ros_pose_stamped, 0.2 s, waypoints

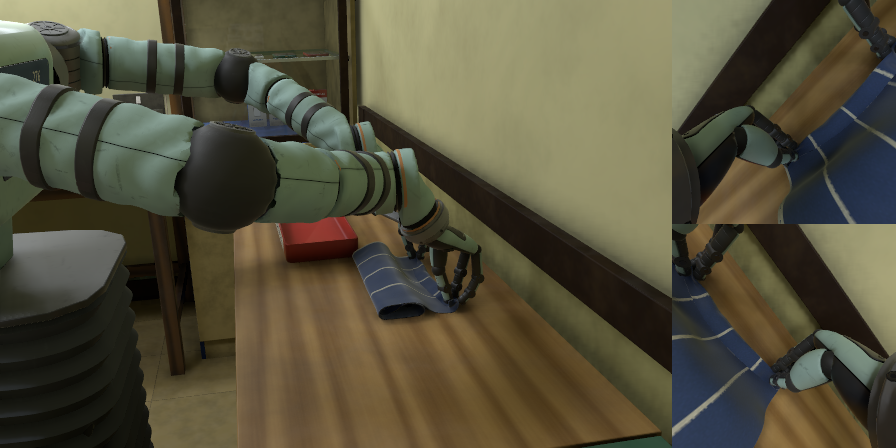R 656 -92 820, 0 0 -100, 98 17 0, 2, tips 12 30 105, 18 43 106, 3 47 107. L 650 71 820, 0 -1 -100, -100 0 0, 1, tips 12 -31 105, 19 -43 106, 2 -47 107. Base. Camera 389 -828 1191, 13 94 -32, 99 -15 -3
right_pose: {position: {x: 0.6556, y: -0.0920, z: 0.8197}, orientation: {x: 0.642, y: 0.766, z: -0.001, w: 0.001}}
right_gripper: {position: 0.0022}
right_thumb: {thumb_x: 0.0118, thumb_y: 0.0304, thumb_z: 0.1052}
right_index: {index_x: 0.0184, index_y: 0.0434, index_z: 0.1059}
right_middle: {middle_x: 0.0029, middle_y: 0.0470, middle_z: 0.1069}
left_pose: {position: {x: 0.6498, y: 0.0709, z: 0.8196}, orientation: {x: 0.708, y: -0.706, z: 0.001, w: 0.003}}
left_gripper: {position: 0.0014}
left_thumb: {thumb_x: 0.0119, thumb_y: -0.0308, thumb_z: 0.1052}
left_index: {index_x: 0.0187, index_y: -0.0426, index_z: 0.1056}
left_middle: {middle_x: 0.0019, middle_y: -0.0469, middle_z: 0.1066}
base: {forward: 0.0000, left: 0.0000, turn_left: 0.000}

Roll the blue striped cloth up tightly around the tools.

right_pose: {position: {x: 0.6556, y: -0.0919, z: 0.8197}, orientation: {x: 0.641, y: 0.767, z: -0.001, w: 0.002}}
right_gripper: {position: 0.0634}
right_thumb: {thumb_x: 0.0124, thumb_y: -0.0006, thumb_z: 0.1044}
right_index: {index_x: 0.0185, index_y: 0.0780, index_z: 0.1056}
right_middle: {middle_x: 0.0034, middle_y: 0.0760, middle_z: 0.1060}
left_pose: {position: {x: 0.6498, y: 0.0709, z: 0.8197}, orientation: {x: 0.708, y: -0.706, z: 0.001, w: 0.003}}
left_gripper: {position: 0.0639}
left_thumb: {thumb_x: 0.0125, thumb_y: 0.0007, thumb_z: 0.1044}
left_index: {index_x: 0.0188, index_y: -0.0780, index_z: 0.1059}
left_middle: {middle_x: 0.0029, middle_y: -0.0769, middle_z: 0.1057}
base: {forward: -0.0001, left: 0.0000, turn_left: 0.000}
